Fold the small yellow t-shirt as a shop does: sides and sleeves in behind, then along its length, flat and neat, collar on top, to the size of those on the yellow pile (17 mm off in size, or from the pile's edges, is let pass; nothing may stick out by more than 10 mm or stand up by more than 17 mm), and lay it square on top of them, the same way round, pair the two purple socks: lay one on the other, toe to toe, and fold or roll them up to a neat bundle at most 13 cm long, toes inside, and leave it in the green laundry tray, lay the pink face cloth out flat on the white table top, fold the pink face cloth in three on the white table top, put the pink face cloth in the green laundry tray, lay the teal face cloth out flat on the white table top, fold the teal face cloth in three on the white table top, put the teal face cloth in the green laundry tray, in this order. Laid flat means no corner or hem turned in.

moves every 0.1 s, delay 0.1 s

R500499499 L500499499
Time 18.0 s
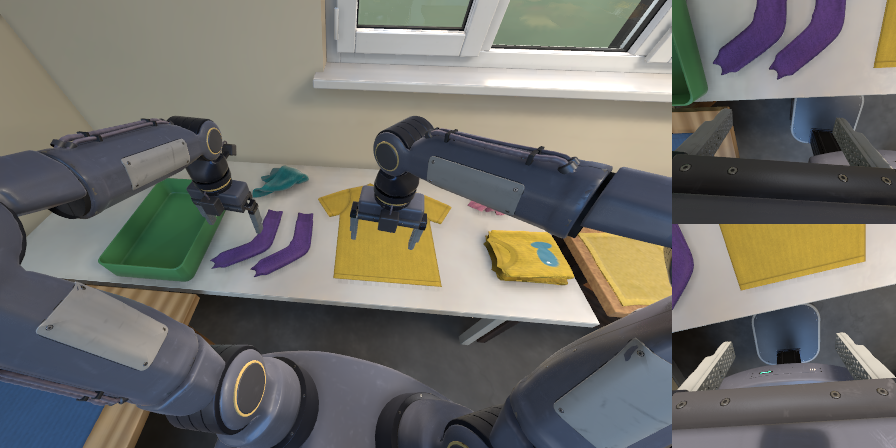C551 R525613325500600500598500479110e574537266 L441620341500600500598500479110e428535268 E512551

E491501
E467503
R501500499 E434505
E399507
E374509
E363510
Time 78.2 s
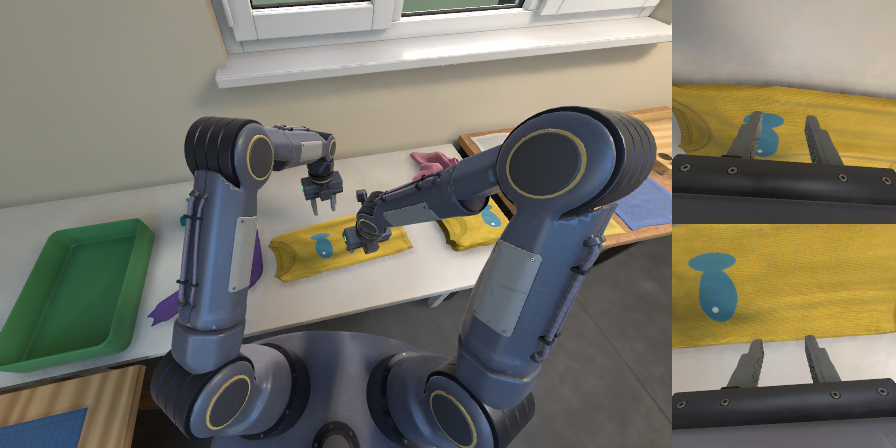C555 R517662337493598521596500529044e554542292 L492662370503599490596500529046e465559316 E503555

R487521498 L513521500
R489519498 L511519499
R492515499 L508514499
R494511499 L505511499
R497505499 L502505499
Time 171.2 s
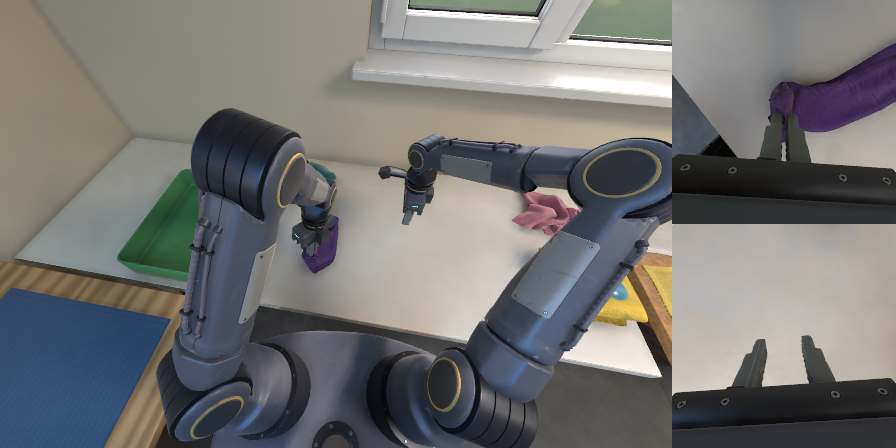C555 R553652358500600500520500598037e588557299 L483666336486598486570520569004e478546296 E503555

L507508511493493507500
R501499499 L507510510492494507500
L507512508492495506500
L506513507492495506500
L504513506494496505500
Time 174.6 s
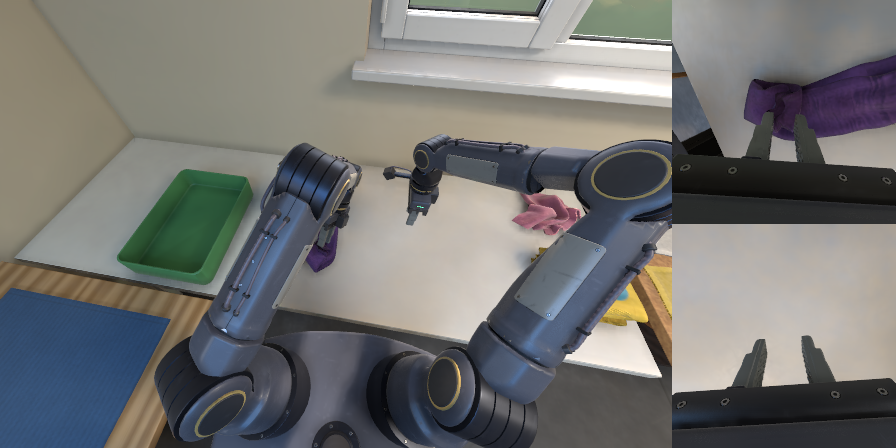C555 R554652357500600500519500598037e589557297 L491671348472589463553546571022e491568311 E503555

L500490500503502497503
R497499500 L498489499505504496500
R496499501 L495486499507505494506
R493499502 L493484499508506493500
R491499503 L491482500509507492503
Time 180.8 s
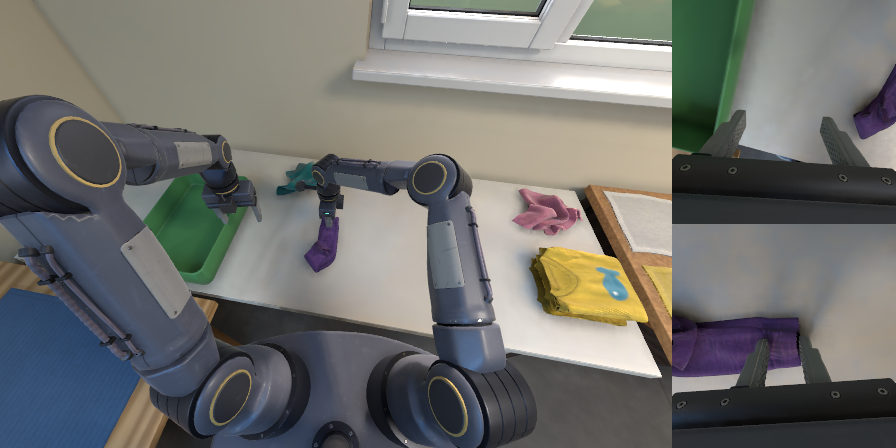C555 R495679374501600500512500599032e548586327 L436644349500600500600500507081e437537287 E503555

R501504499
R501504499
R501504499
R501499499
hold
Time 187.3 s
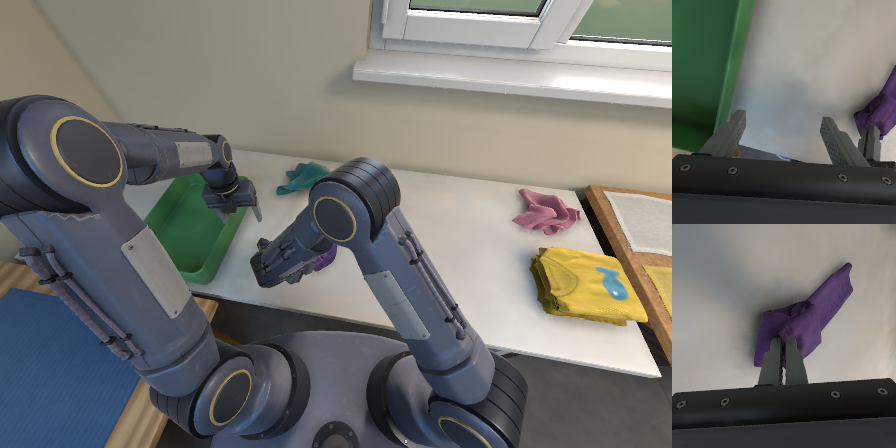C555 R484674337533579552542438566003e507562297 L436644349500600500600500507081e437537287 E503555

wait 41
R501498499500500500517
hold
R501497499
R501497499
hold
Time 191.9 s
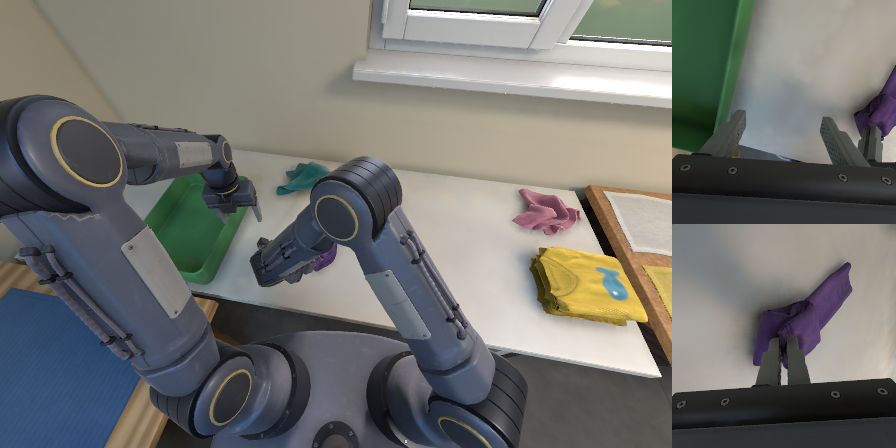C555 R484673337533579552542438567013e507562297 L436644349500600500600500507081e437537287 E503555

hold
R501499499
R501498499
R499497497
R498497495
R497496493
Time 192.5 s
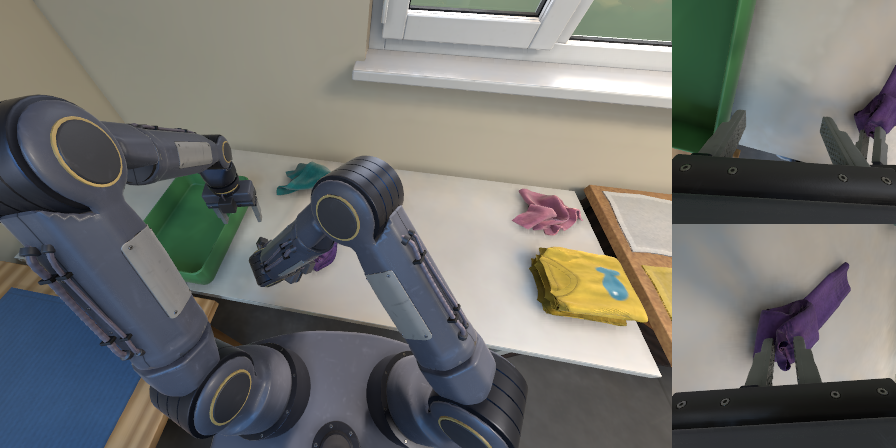C555 R484672336533579552542438567020e507561297 L436644349500600500600500507081e437537287 E503555

R496494492
R496490491
R497487492
R499488495498499501500
R500489498496499502505
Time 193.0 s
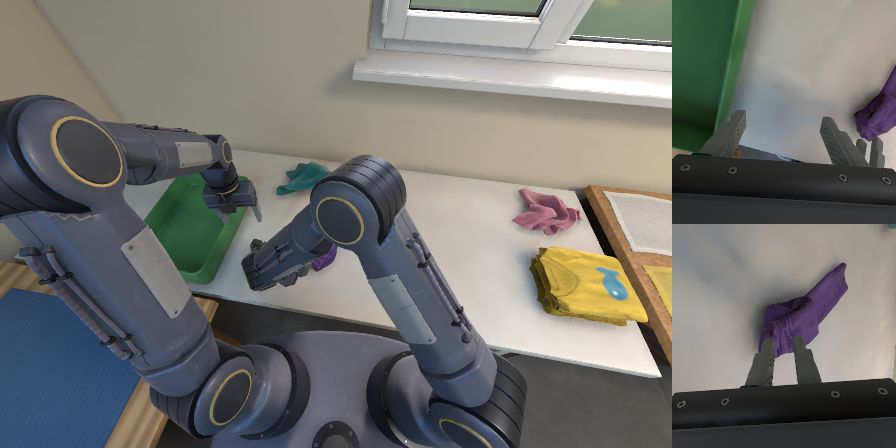C555 R481668332533579552542439567020e508559294 L436644349500600500600500507081e438537287 E503555

R502488501494498504500
R503486502492497505510
R504486503490496506500
R505489506488495507500
R506493510488493506500
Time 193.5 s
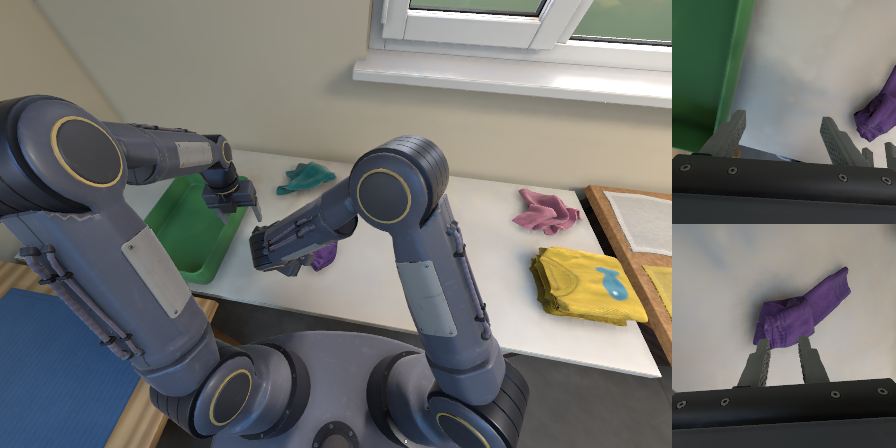C555 R482662334524588542543452577030e519553297 L436644349500600500600500507081e437537287 E503555

R507497515489491505500
R508500521489491504500
R509500526489491504503
R511499530489490504500e534517525
R511499531489490505504
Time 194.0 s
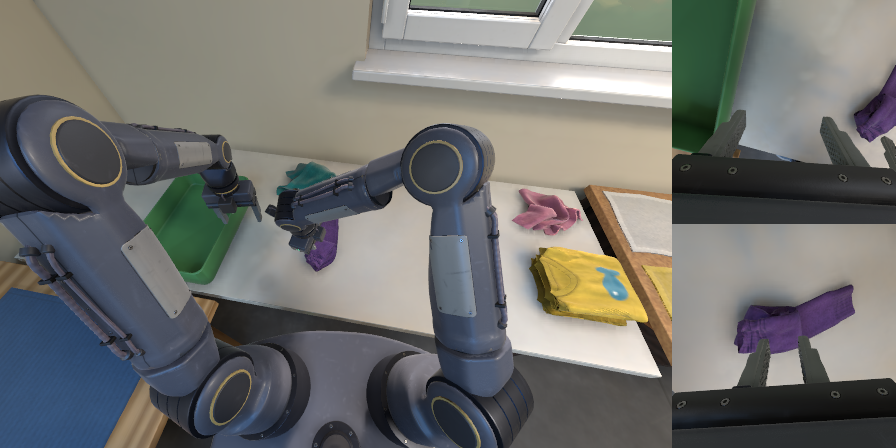C555 R486661344511596525533473590030e535555306 L436644349500600500600500507081e437537287 E503555

R511500531489491505500
R509501529490491504500
R509503527492492503500
R508507525494494501500
R508513524496496501500
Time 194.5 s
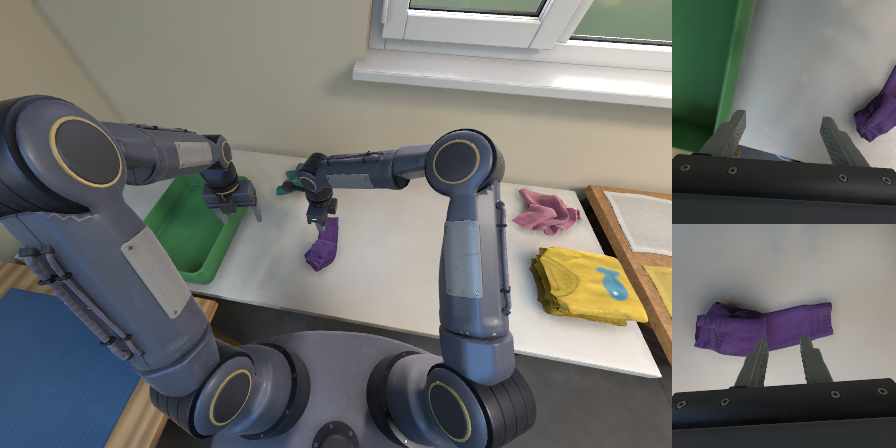C555 R491662360502600508520492598034e548566317 L436644349500600500600500507081e437537287 E503555

R508518524496496501500
R508520521496496501500
R506519518497496500500
R504515513498497500500
R503510509499498500500
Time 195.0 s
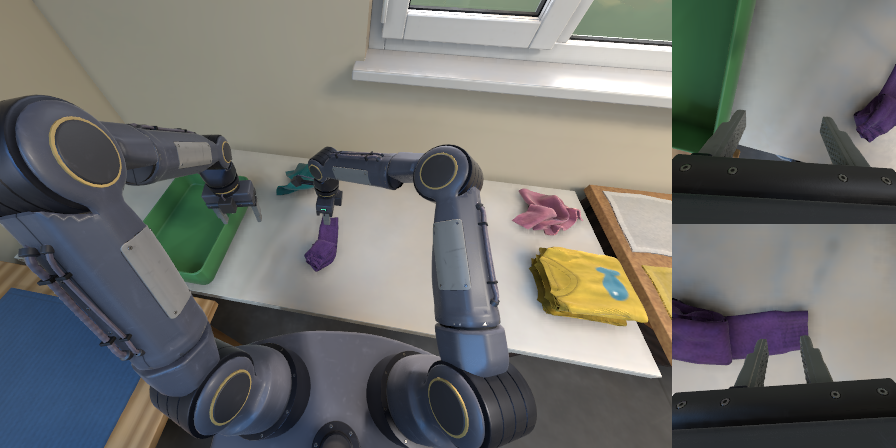C555 R494671371501600501513499599034e548578324 L436644349500600500600500507081e437537287 E503555

R502505504
hold
hold
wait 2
R500501500
R500504500
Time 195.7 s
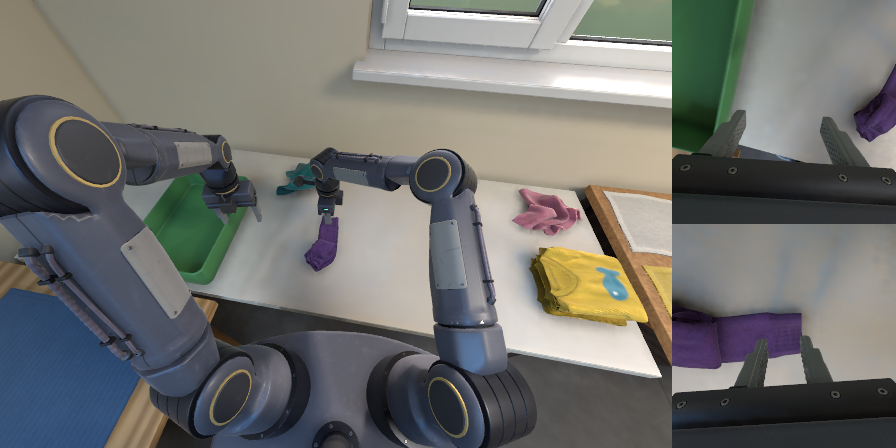C555 R495673373500600500511500599034e548582325 L436644349500600500600500507081e437537287 E503555

R501505500
R501505499
R501505499
R500506499
R500506500
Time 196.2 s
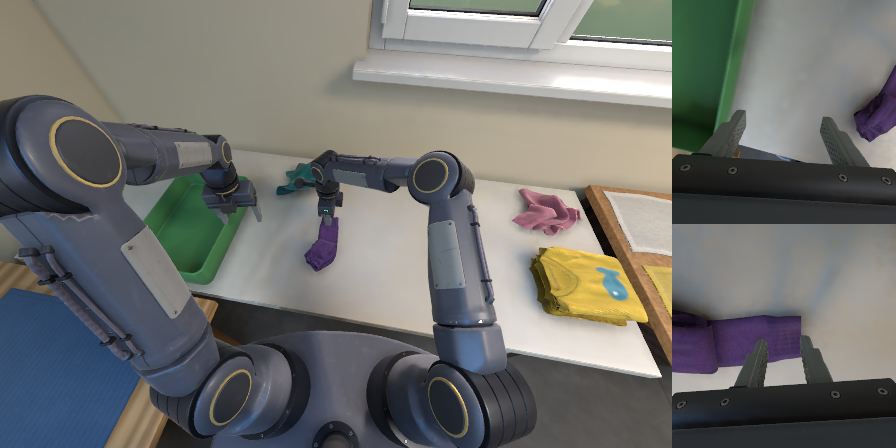C555 R495676373500600500511500599034e547583326 L436644349500600500600500507081e437537287 E503555

R500505500
R501504500
R501505499
R501506499
R500505500
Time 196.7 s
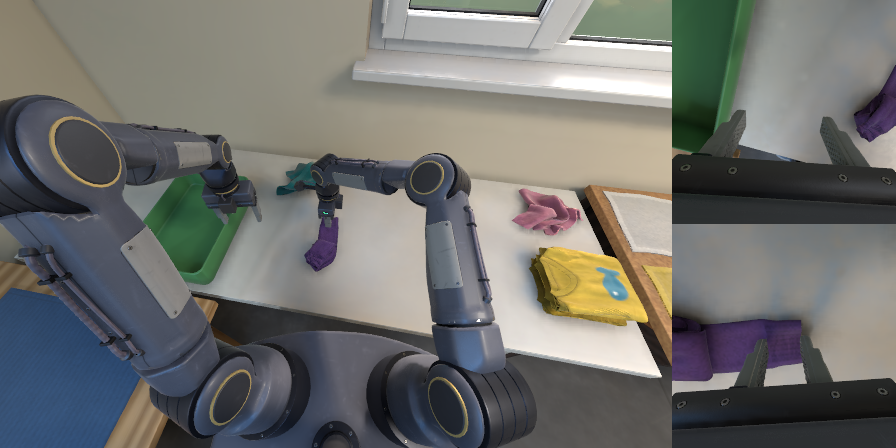C555 R495679374500600500511500599034e547585326 L436644349500600500600500507081e437537287 E503555

R500505500
R500505500
hold
R501499499
hold
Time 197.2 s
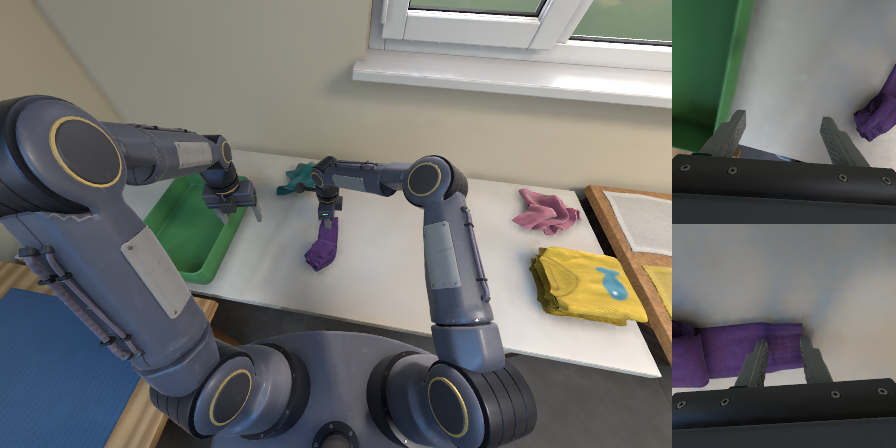C555 R494681374500600500511500599034e546587327 L436644349500600500600500507081e437537287 E503555

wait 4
R500500499
R500501499
R500502499
hold
R501502498500500500495
R500502497
R500502496500500500490
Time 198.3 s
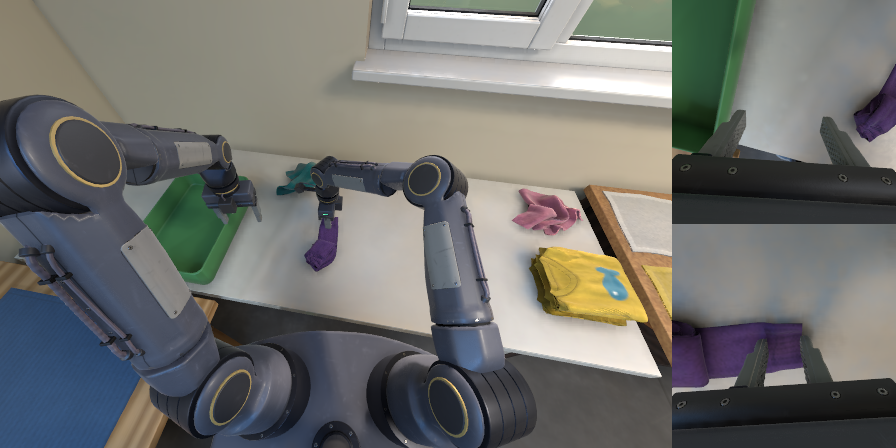C555 R494681374500600500511500599034e546586327 L436644349500600500600500507081e437537287 E503555

R500502495
R501502495499500500495
R501502495
R500502495500500500494
R500503494
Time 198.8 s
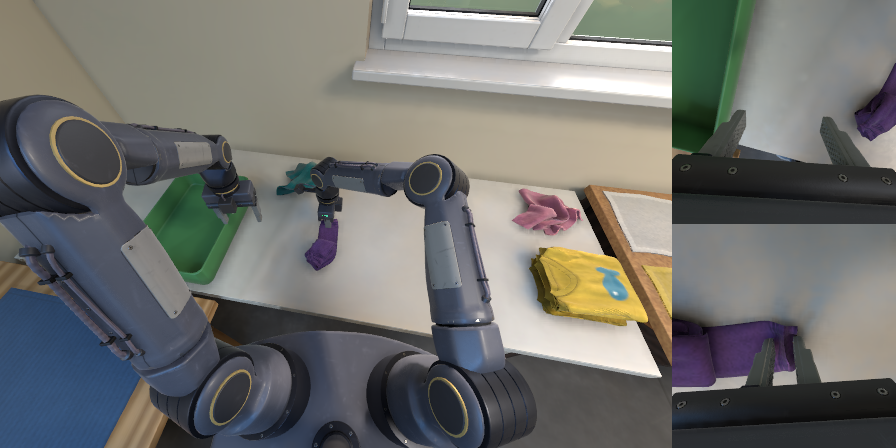C555 R494681373500600500512500599020e546586327 L436644349500600500600500507081e437537287 E503555

R500502494500500500493
R501502494499500500493
hold
R501503497
hold
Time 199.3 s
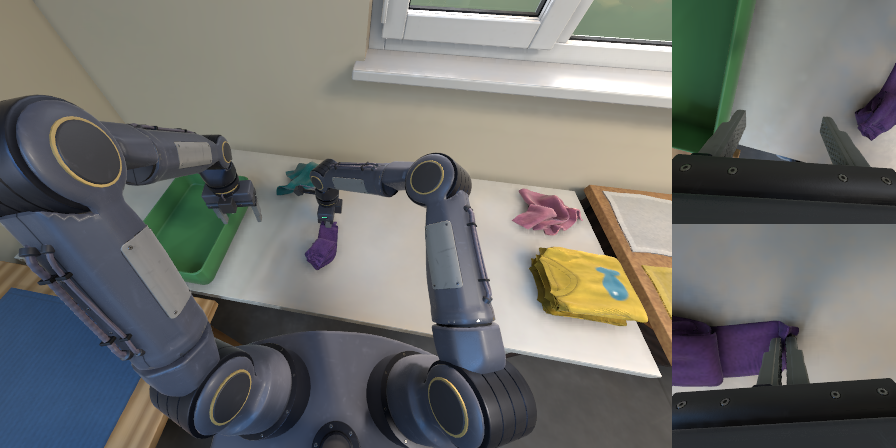C555 R494681371500600500512500599005e547585326 L436644349500600500600500507081e437537287 E503555

R501502497
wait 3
R500500498
R500497497
R500492496
R501487496
R500484495
R500484493
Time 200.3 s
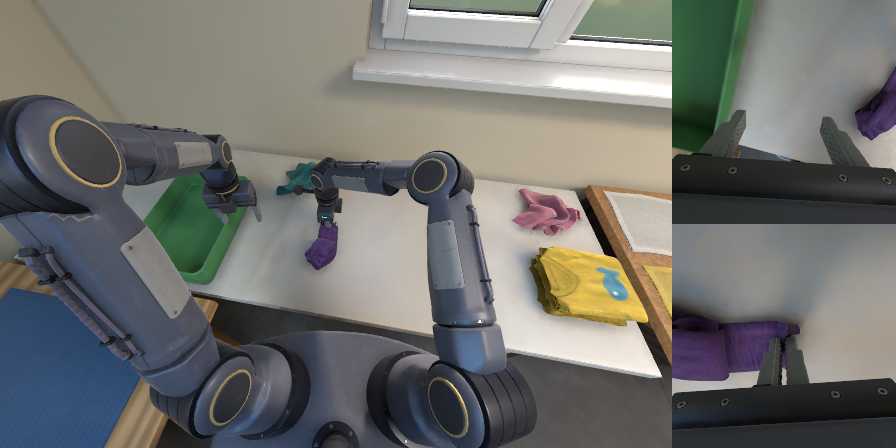C555 R494678370500600500512500599005e547582325 L436644349500600500600500507081e437537287 E503555

R500483492
R500484492500501500500
R499484490500503500500
R499486488500504500500
R499486486500504500500
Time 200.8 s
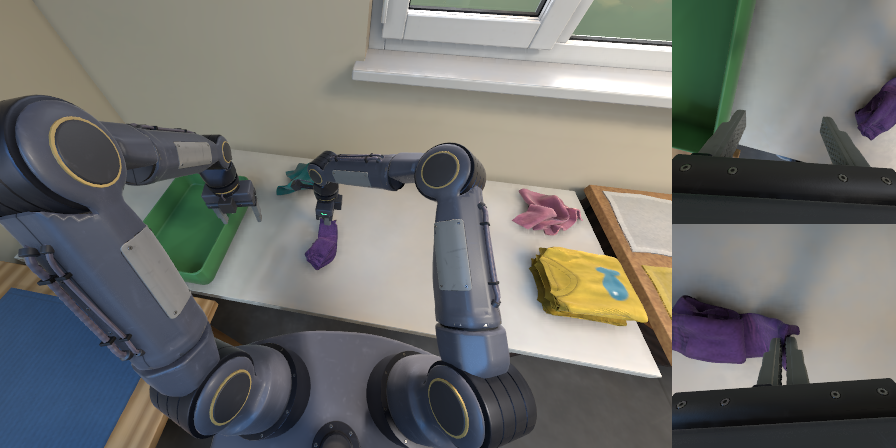C555 R494670366500600500514500599005e549576323 L436644349500600500600500507081e437537287 E503555

R499488485501504500500
R499490484504505500500
R500492483507506499500
R499493482509507498500
R499494482509507497500
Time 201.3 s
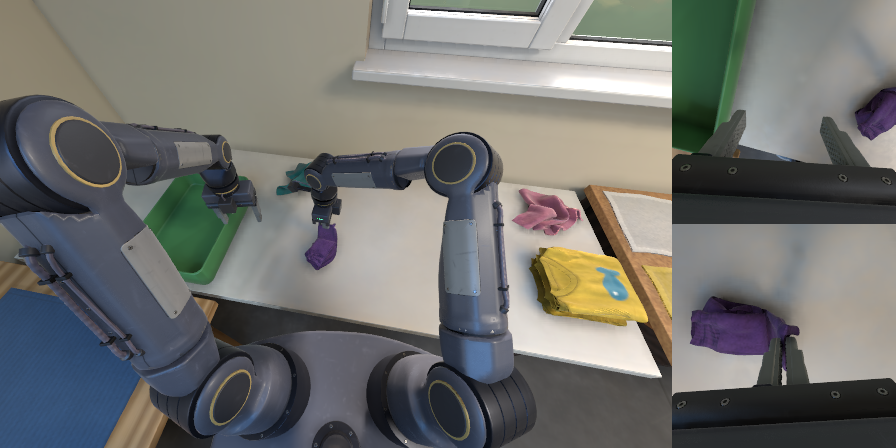C555 R493665359501600505522495597005e549567318 L436644349500600500600500507081e437537287 E503555

R498496483510506497500
R497498485511506497500
R495500486511506496500
R494502487510507496500
R493503488511507496500e474495489
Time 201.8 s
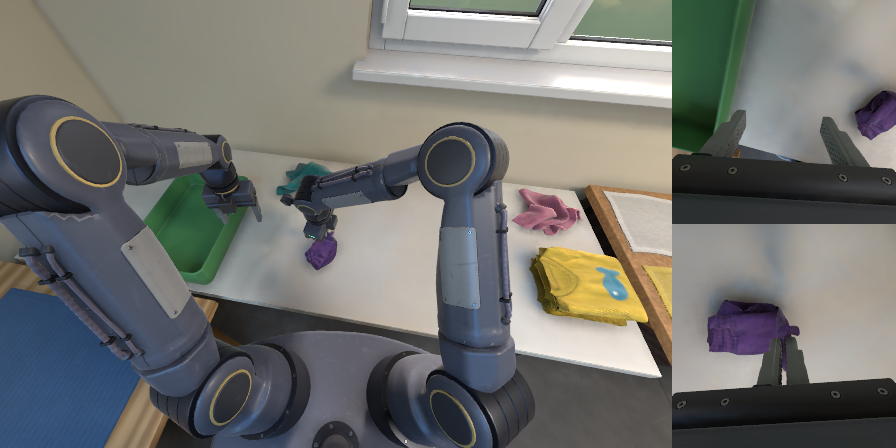C555 R491663351508597523532475591005e541557310 L436644349500600500600500507081e437537287 E503555

R494504489511506496500e473497489
R494506488511506495500
R495506489511505495495
R495508489511505495500
R495509490511505495500
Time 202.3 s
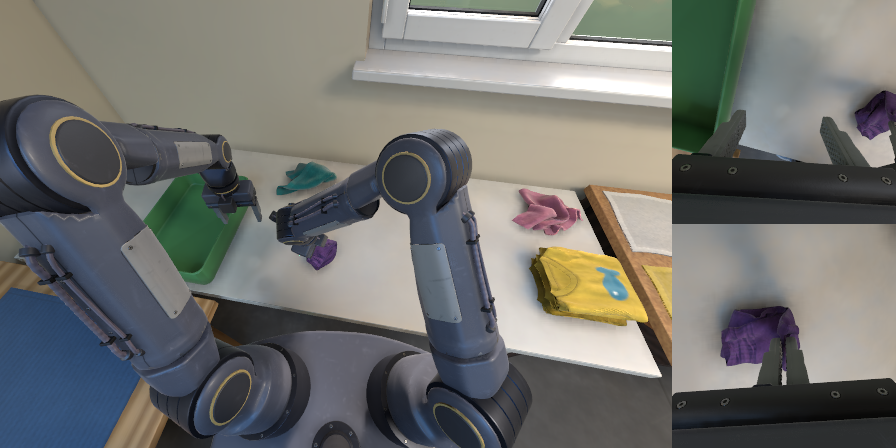C555 R488666345519590540539456581005e526555303 L436644349500600500600500507081e437537287 E503555

R496510491510504495500
R497510492508502495500
R498508494506501496500
R500505496504501498500
R500502498
